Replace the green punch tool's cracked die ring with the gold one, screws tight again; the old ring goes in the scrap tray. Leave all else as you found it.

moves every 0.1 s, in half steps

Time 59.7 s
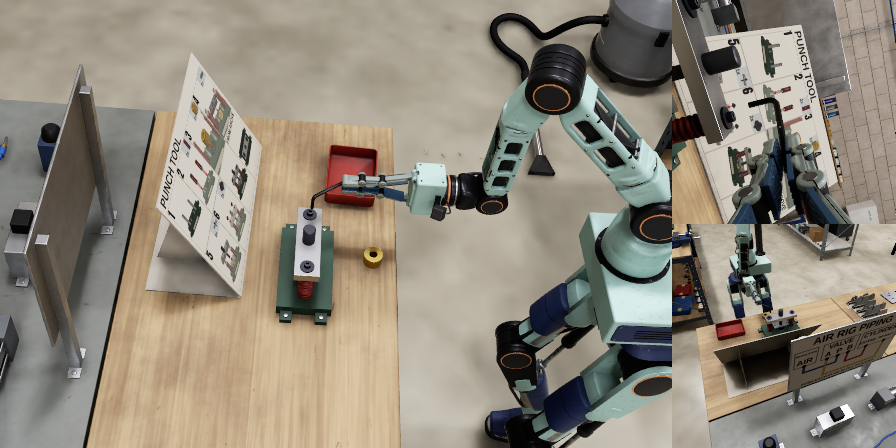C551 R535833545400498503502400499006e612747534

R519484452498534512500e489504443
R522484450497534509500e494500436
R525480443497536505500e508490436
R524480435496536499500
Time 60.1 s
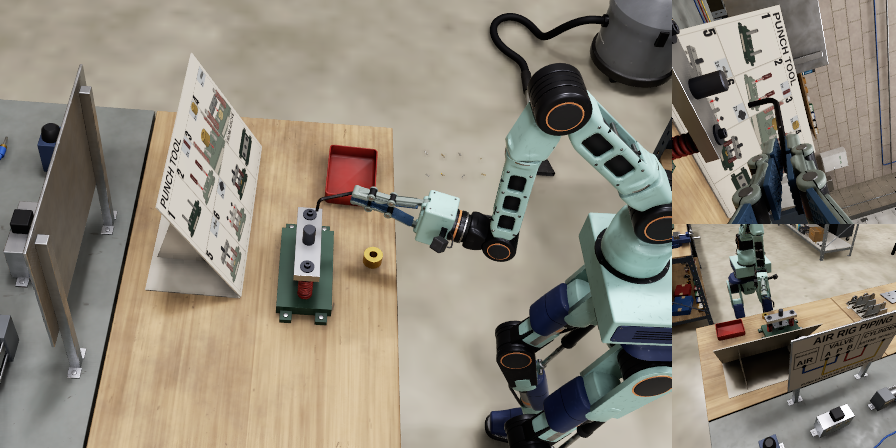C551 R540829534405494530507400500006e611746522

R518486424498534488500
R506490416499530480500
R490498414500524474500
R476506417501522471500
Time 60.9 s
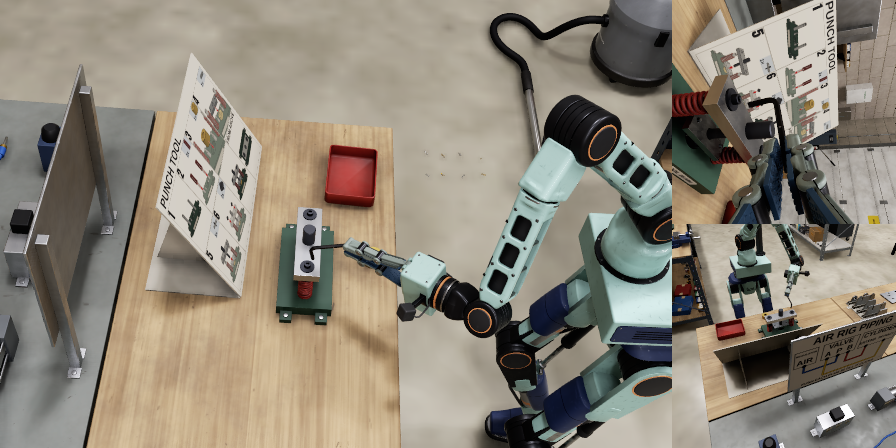C551 R535831504421517559478402499006e617744502

R493506483
hold
hold
hold
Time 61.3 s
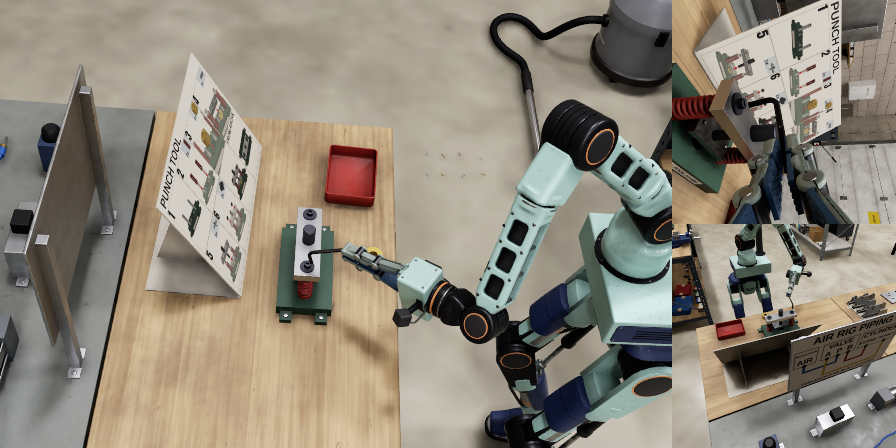C551 R534831502423519561476403499006e616745501

R498506502
R497510505502502502500
R497512505
R498510500
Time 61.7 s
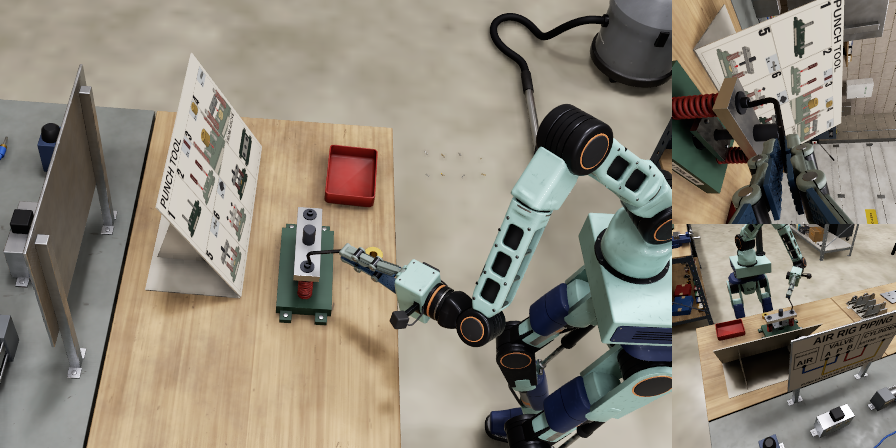C551 R534834503423517562477403499006e614747500

R498506502
R496504503
R496506501498500500500
R498508498499500504500
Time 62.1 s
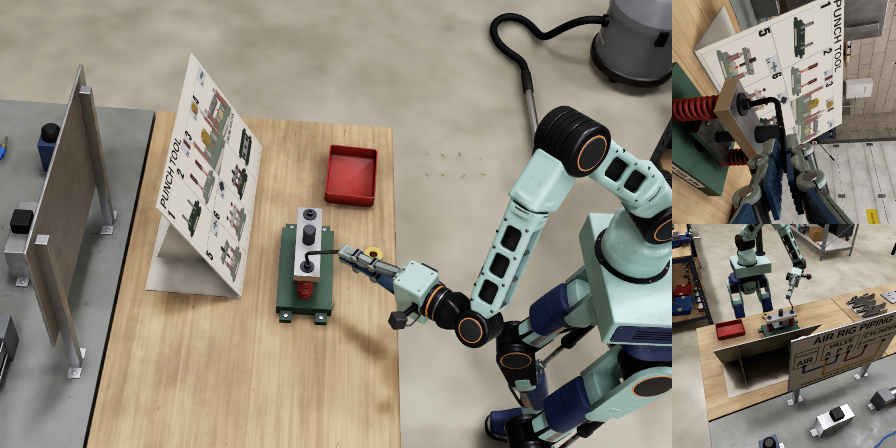C551 R533834503423517562478402499006e613748500

R502512500500500512500
R506516501501500518500
R508518501501500520500
R508516501501500518500
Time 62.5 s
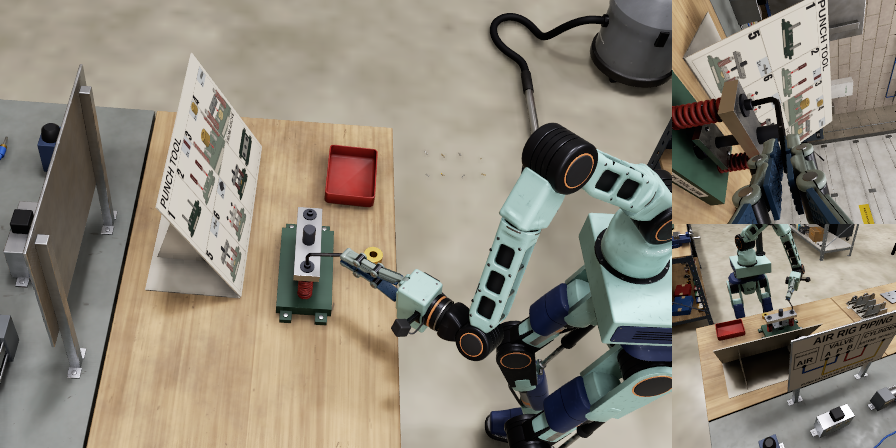C551 R534838503421506561491400498006e609754496

R506512501500500514500
R504508499500500510500
hold
R502502500
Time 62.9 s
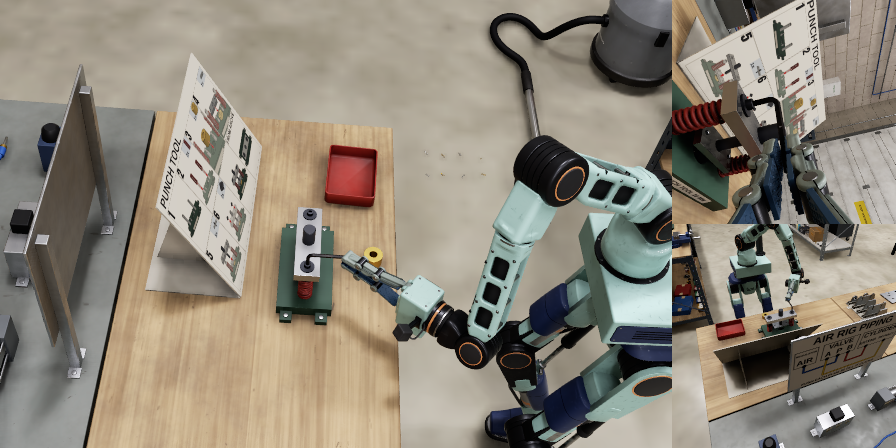C551 R535839503421501561498400498006e607759493

hold
hold
R501500508500490500500
R503498516500480500500
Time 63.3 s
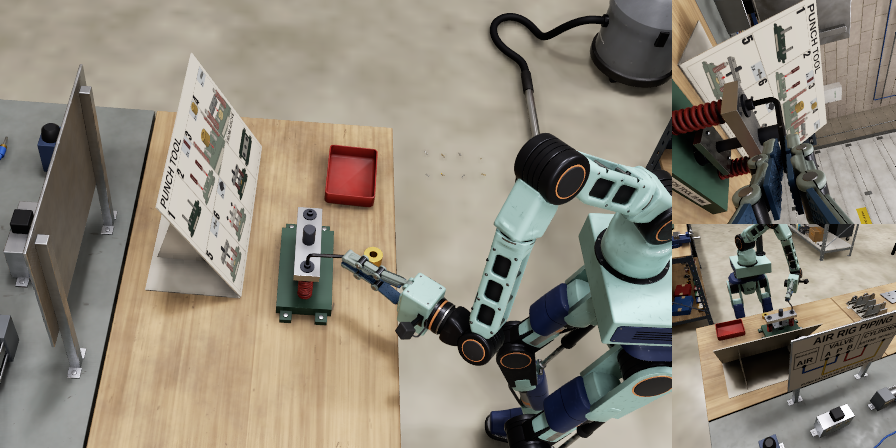C551 R535839504418501557498400498006e607758494

R502498522500474498500
R502498522500476498500
R500500522502478500500
R499500529502480502500
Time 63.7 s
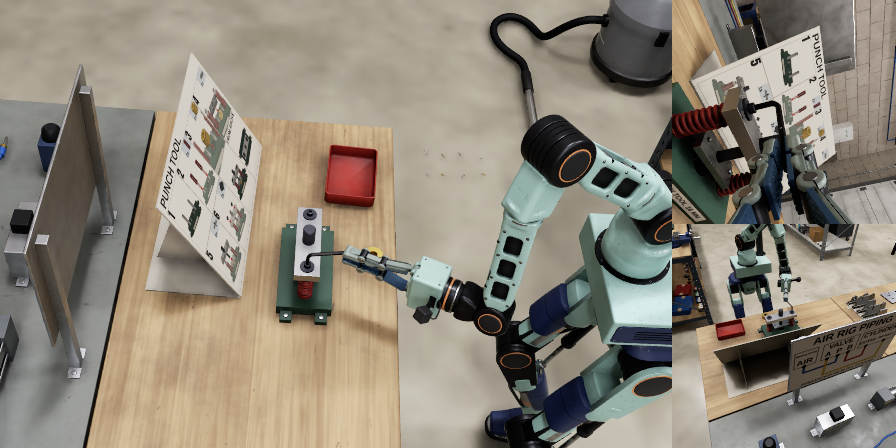C551 R535839507408501539498400498006e609753499

R497500531500478500500
R495500531500480500500
R493500530500480500500
R491500530502480500500
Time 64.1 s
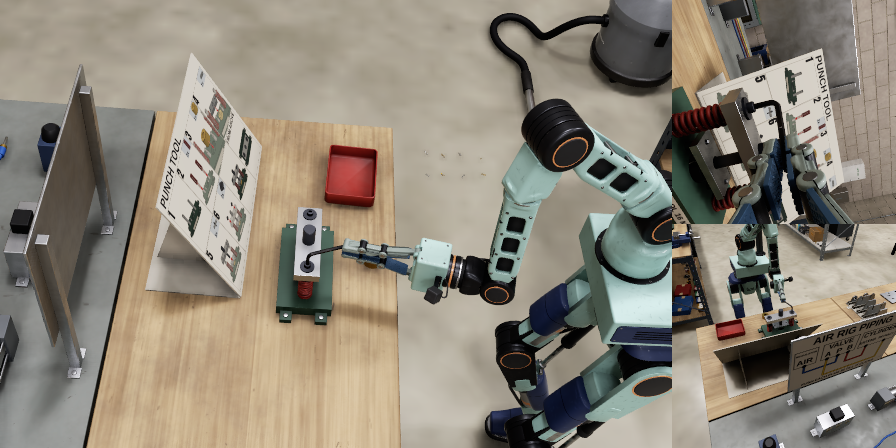C551 R535839511402502520498400498006e609751506

R490500528502480500500
R490500526500480500500
R490500524500478500500
R489498522500478500500
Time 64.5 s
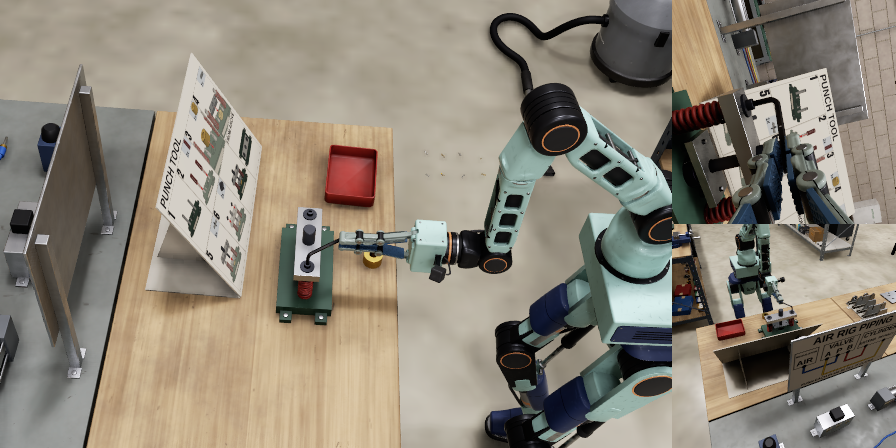C551 R533839516400502502498400498006e608750513

R489498520500478502500
R490498516502482502500
R497498507502498502500
R505500495500514500500
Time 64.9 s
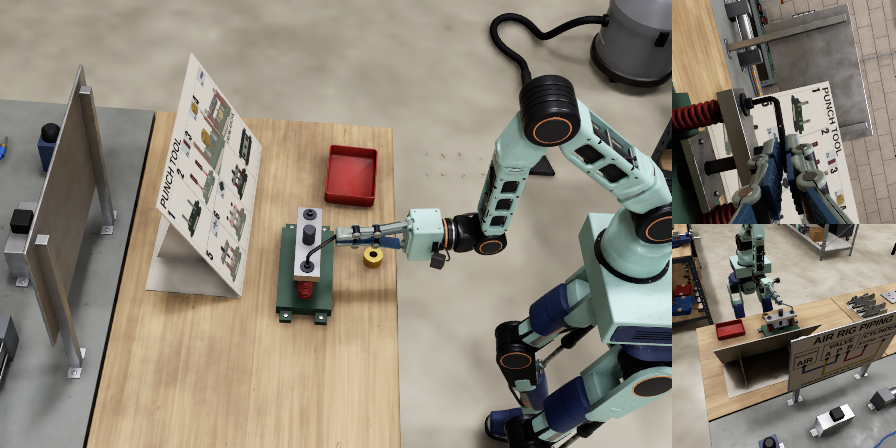C551 R532839518400502494499400497006e608750518

R507500493500514500500
hold
hold
R500500502500498500500
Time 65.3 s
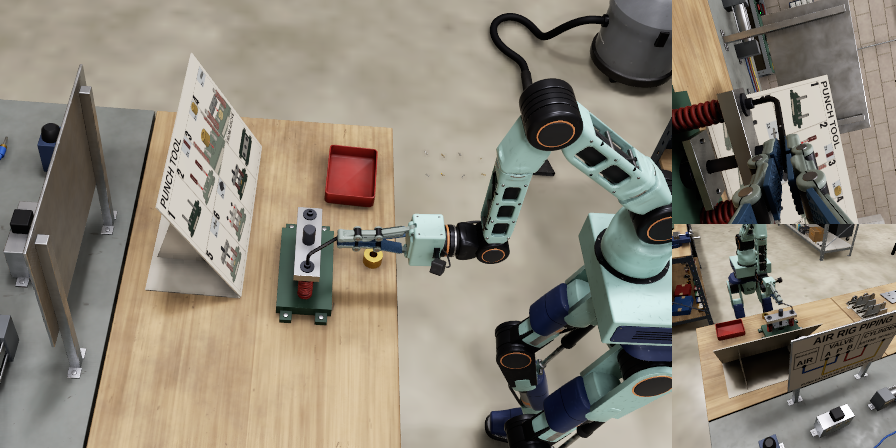C551 R533839517400502498499400497006e608750516

R500498502500498500500
R500496502
R502494500
R502490500
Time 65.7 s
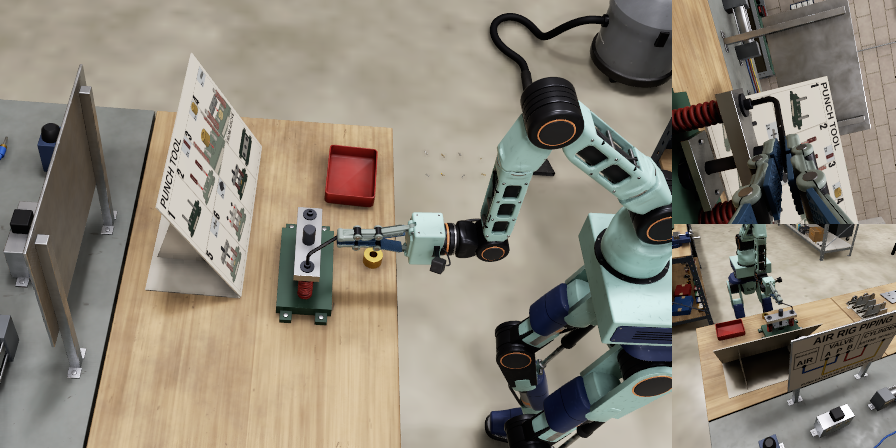C551 R533839517400502497498400497006e608750517

R502488500
R502492502
R500496500
hold
hold
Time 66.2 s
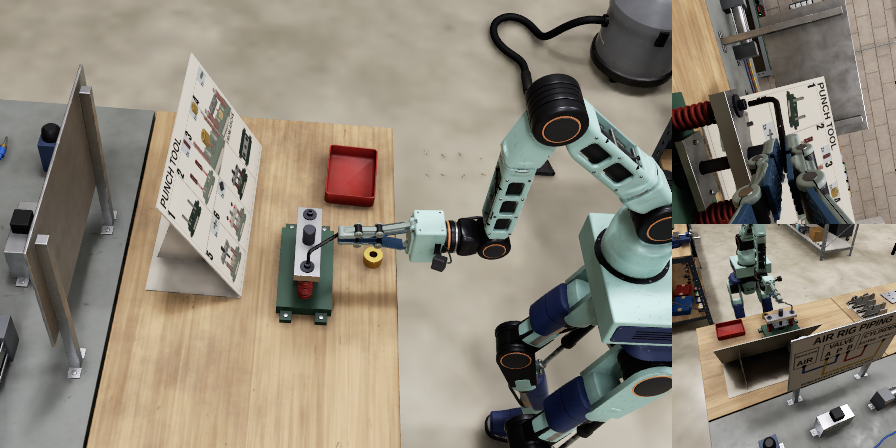C551 R533837517400502497498400497006e610748517

R497480507500500498500
R491458518497502492500
R483440535491504483500
R475432547485506472500
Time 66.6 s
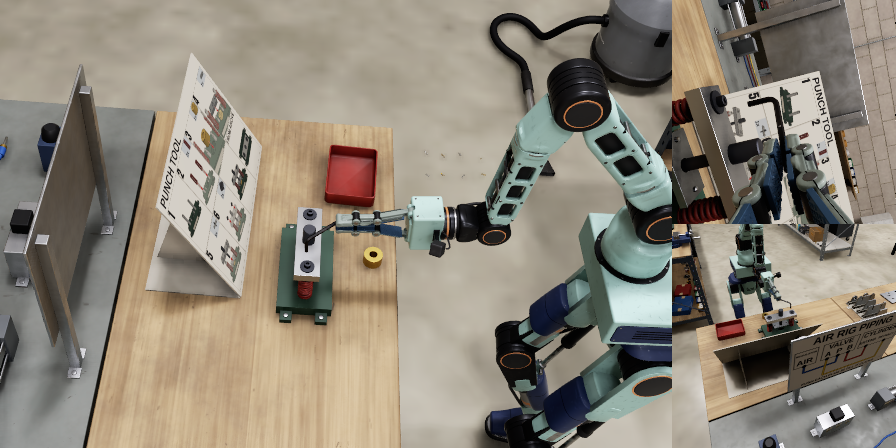C551 R531830521400507498493400500006e620738520

R476436540482510462500
R489452518478512455500
R510486474475512445500
R530522434474512437500
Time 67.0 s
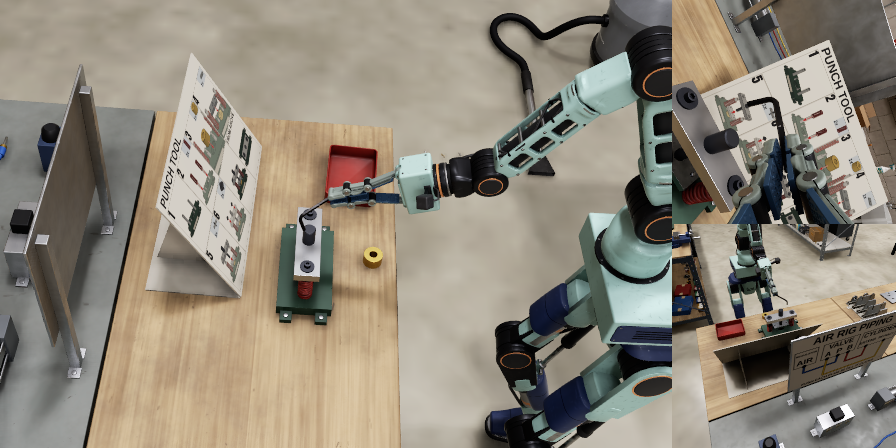C551 R528820525408540502461409518006e647724521

R537542419473508434500
R537548419471502432500
R535550427469496432500
R531558432467490436500
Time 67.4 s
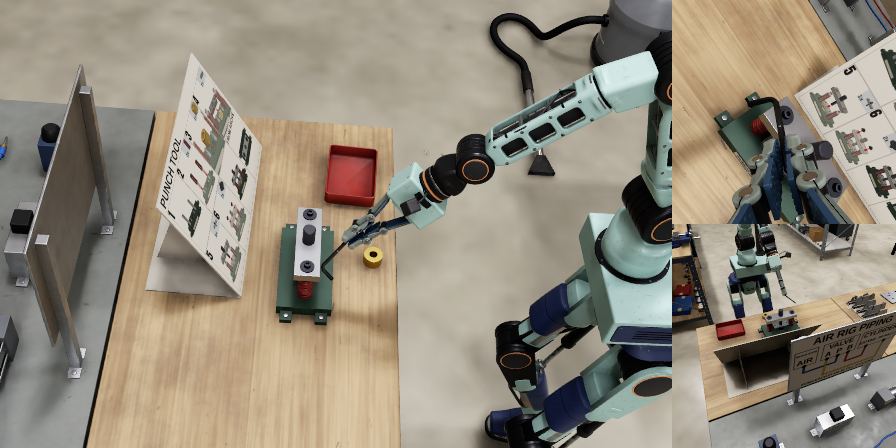C551 R535829508438578492425444536006e650723518

R523572442459484446500
R515586445448480456500e393546550
R505598457441480471500e385564576
R495602470439484486500e385584604
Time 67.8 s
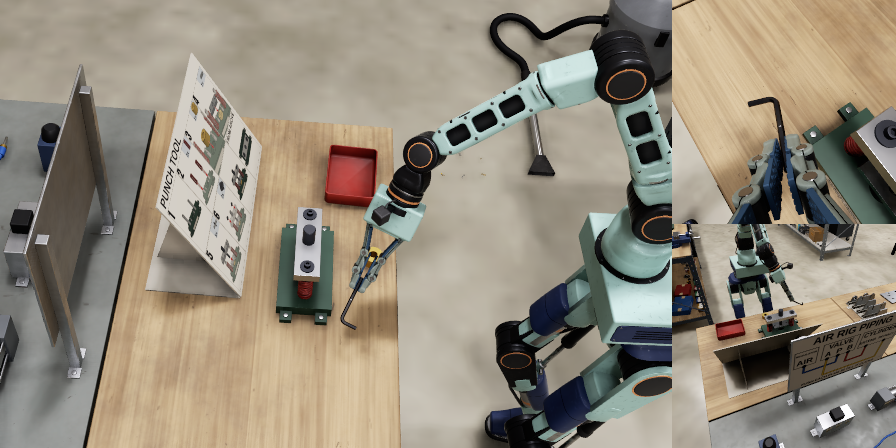C551 R539844497467586462409482537006e629732527

R490594486445490497500e403592613
R489580492454496503500e426592605
R493562493466500505500e449580583
R495546497476502504500
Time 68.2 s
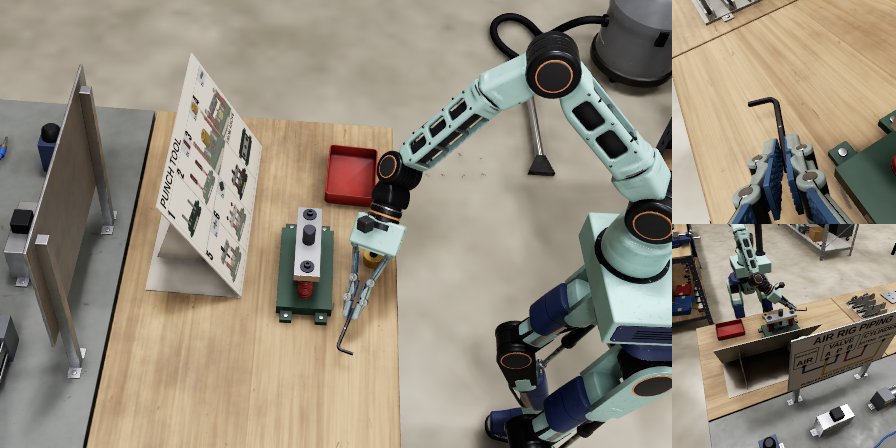C551 R537863493473567431406498534006e613751548

R498526500
R500512502
R502504502500500500500
hold
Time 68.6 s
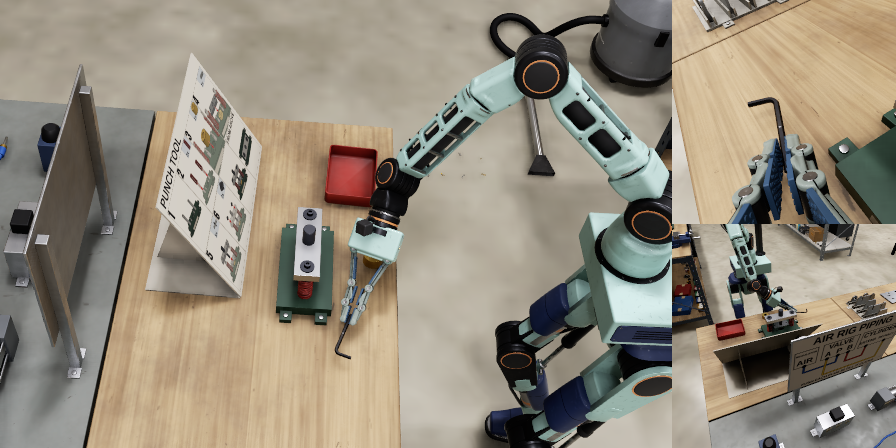C551 R537867493472561426406499535006e610755552

R500502502
R500514502
R501528504500502502500
R500532502
